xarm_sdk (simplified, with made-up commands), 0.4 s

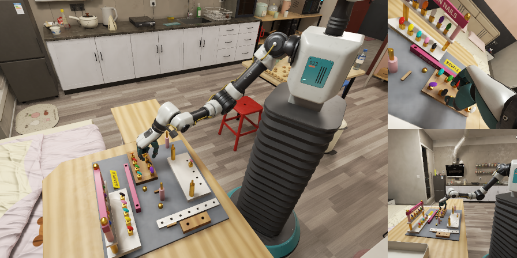R 538 -469 96, 0 0 -100, 86 -51 0, 17, tips 15 24 124, 15 69 126, 7 44 74, -10 40 66, -21 39 59. Base. Camera 1011 55 801, -66 -42 -62, -56 82 5
arm.set_servo_cartesian([537.8, -469.2, 96.2, -180.0, 0.0, 59.1])
arm.set_gripper_position(152)
arm.move_thumb(14.9, 24.3, 124.4)
arm.move_index(14.7, 69.1, 125.6)
arm.move_middle(6.7, 43.8, 74.5)
arm.move_ring(-9.6, 40.3, 65.7)
arm.move_little(-21.4, 38.7, 59.4)
base.move(0.0, 0.0, 0.0)

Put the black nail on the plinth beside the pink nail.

arm.set_servo_cartesian([535.7, -469.0, 58.0, -179.9, 0.0, 58.3])
arm.set_gripper_position(153)
arm.move_thumb(15.0, 24.6, 124.4)
arm.move_index(14.6, 69.0, 125.6)
arm.move_middle(6.6, 43.4, 74.2)
arm.move_little(-21.2, 38.6, 59.5)
